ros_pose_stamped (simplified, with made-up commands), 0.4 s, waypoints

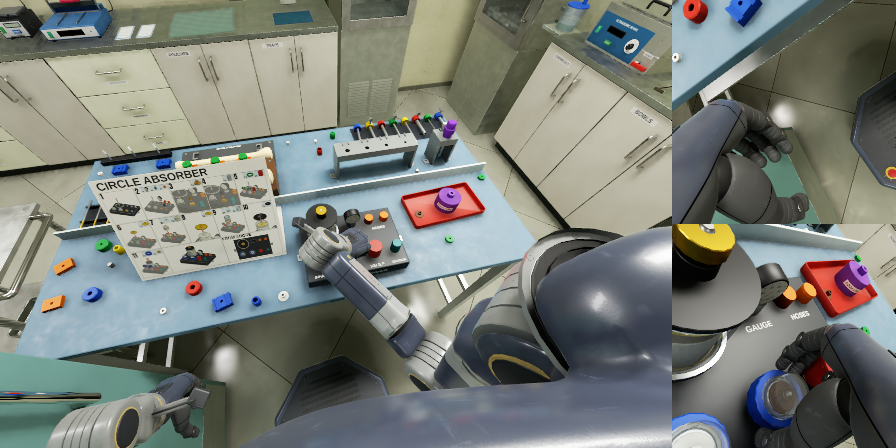R 413 -162 71, 1 0 -100, 49 -87 1, 58, tips 15 10 125, 23 83 125, 6 83 125, -10 40 66, -21 39 59. L 157 252 93, -47 0 -88, -88 0 47, 40, tips 15 -19 124, 21 -74 125, 4 -74 126, -12 -75 122, -27 -77 109. Base. Head -18 56. Camera 98 -21 738, 53 -17 -83, -31 -95 0
right_pose: {position: {x: 0.4128, y: -0.1625, z: 0.0714}, orientation: {x: 0.968, y: 0.252, z: 0.004, w: 0.002}}
right_gripper: {position: 0.0580}
right_thumb: {thumb_x: 0.0150, thumb_y: 0.0099, thumb_z: 0.1245}
right_index: {index_x: 0.0235, index_y: 0.0827, index_z: 0.1255}
right_middle: {middle_x: 0.0065, middle_y: 0.0831, middle_z: 0.1252}
right_ring: {ring_x: -0.0098, ring_y: 0.0403, ring_z: 0.0662}
right_little: {little_x: -0.0215, little_y: 0.0394, little_z: 0.0595}
left_pose: {position: {x: 0.1571, y: 0.2524, z: 0.0934}, orientation: {x: 0.687, y: -0.686, z: -0.170, w: 0.170}}
left_gripper: {position: 0.0399}
left_thumb: {thumb_x: 0.0151, thumb_y: -0.0194, thumb_z: 0.1245}
left_index: {index_x: 0.0209, index_y: -0.0745, index_z: 0.1254}
left_middle: {middle_x: 0.0042, middle_y: -0.0740, middle_z: 0.1255}
left_ring: {ring_x: -0.0124, ring_y: -0.0752, ring_z: 0.1217}
left_little: {little_x: -0.0275, little_y: -0.0773, little_z: 0.1091}
base: {forward: 0.0000, left: 0.0000, turn_left: 0.000}
head: {pan: -0.319, tilt: 0.983}

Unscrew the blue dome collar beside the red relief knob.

right_pose: {position: {x: 0.4127, y: -0.1624, z: 0.0714}, orientation: {x: 0.996, y: 0.091, z: 0.000, w: 0.000}}
right_gripper: {position: 0.0358}
right_thumb: {thumb_x: 0.0151, thumb_y: 0.0165, thumb_z: 0.1245}
right_index: {index_x: 0.0235, index_y: 0.0786, index_z: 0.1255}
right_middle: {middle_x: 0.0065, middle_y: 0.0791, middle_z: 0.1252}
right_ring: {ring_x: -0.0098, ring_y: 0.0404, ring_z: 0.0658}
right_little: {little_x: -0.0215, little_y: 0.0395, little_z: 0.0593}
left_pose: {position: {x: 0.1577, y: 0.2528, z: 0.0931}, orientation: {x: 0.687, y: -0.685, z: -0.171, w: 0.171}}
left_gripper: {position: 0.0403}
left_thumb: {thumb_x: 0.0153, thumb_y: -0.0188, thumb_z: 0.1246}
left_index: {index_x: 0.0209, index_y: -0.0739, index_z: 0.1259}
left_middle: {middle_x: 0.0041, middle_y: -0.0740, middle_z: 0.1256}
left_ring: {ring_x: -0.0124, ring_y: -0.0751, ring_z: 0.1217}
left_little: {little_x: -0.0274, little_y: -0.0772, little_z: 0.1091}
base: {forward: -0.0001, left: 0.0000, turn_left: 0.000}
